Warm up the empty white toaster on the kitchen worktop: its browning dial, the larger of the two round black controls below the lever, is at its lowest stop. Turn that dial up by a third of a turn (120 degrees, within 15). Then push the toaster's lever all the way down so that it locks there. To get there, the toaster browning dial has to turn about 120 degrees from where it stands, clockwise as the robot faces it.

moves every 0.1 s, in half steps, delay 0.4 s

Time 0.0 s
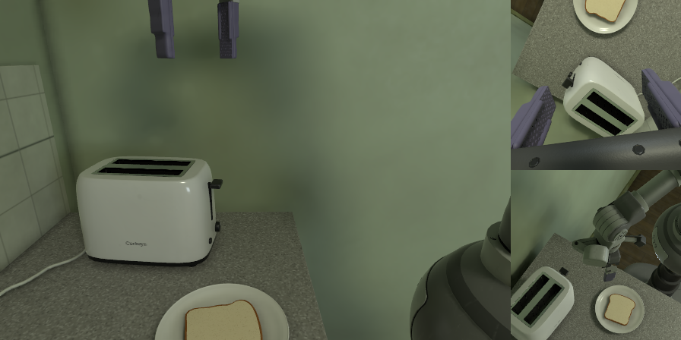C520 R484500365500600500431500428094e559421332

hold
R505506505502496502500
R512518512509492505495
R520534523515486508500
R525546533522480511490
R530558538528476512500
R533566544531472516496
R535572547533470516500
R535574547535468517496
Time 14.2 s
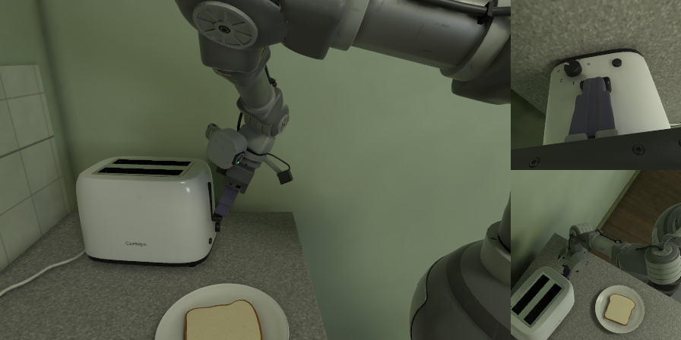C520 R484579402459591503492500400000e500484327

R506492499500502498510
R512474498500502498514
R524448499
R538426497500500500536e515448490
R554416496e519440489
R564414493500500498528e523440491
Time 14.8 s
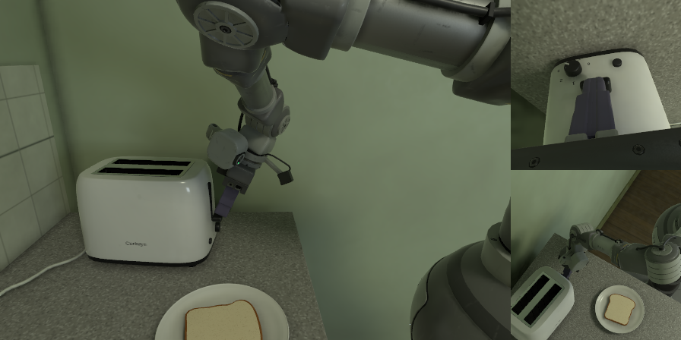C520 R485579402459591504492500400000e500484327

R572420494e525440494
R574428493498500498522e526444498
R568440494e523454503
R556454494
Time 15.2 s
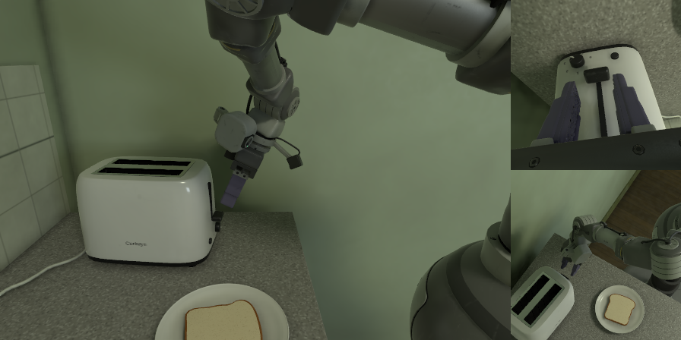C520 R490569401459591504491500400037e502476325

R538472497
R520486497
R506496499500500500500
hold
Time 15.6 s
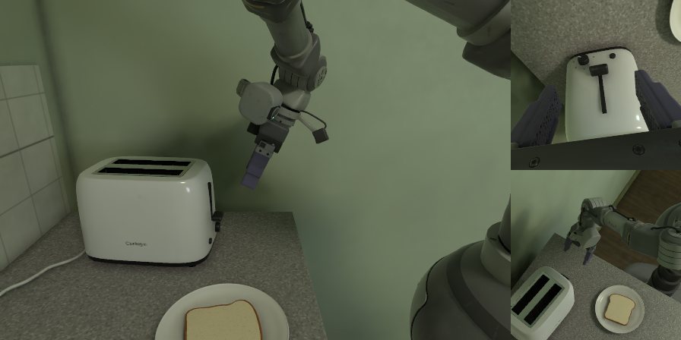C520 R502557400459591504491500400080e507466325

hold
hold
hold
hold
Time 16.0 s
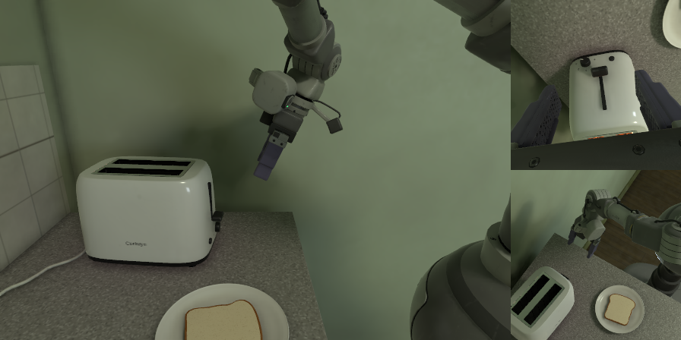C520 R506553400459591503491500400080e508463325

hold
hold
hold
hold
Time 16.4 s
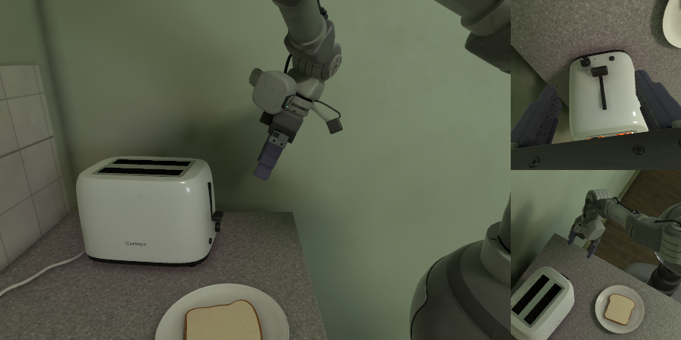C520 R506553400459591504491500400080e508463325

hold
hold
hold
hold
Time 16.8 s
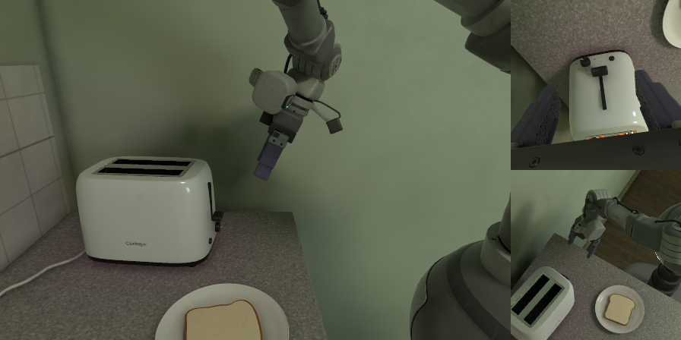C520 R506553400459591504491500400080e508463325

done
